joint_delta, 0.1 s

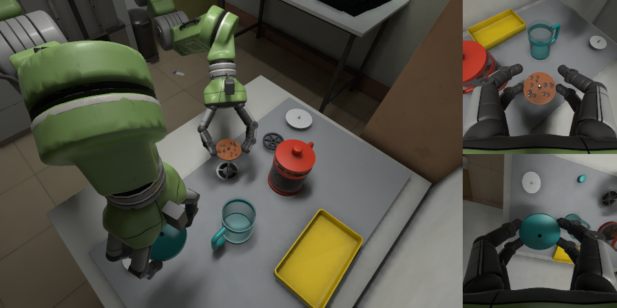R joints 3 59 44 14 70 -159 -38, 671 -232 215, 0 0 -100, -26 97 0, 55, tips 19 -35 146, 18 35 147, -18 35 146, -18 -36 147. L joints -14 -25 80 69 46 -94 98, 583 0 128, 59 -45 -67, -61 -80 0, 56, tips 18 36 147, 18 -35 146, -18 -36 146, -18 36 146. Torso joints 692. Base. Camera 825 -265 600, -39 44 -81, 71 70 4

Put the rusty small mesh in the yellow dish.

R500500500500500500500485t500507499i498488498m498488498r498513498 L500515533484516458528499t500500500i500500500m500501500r500499500 B500500500
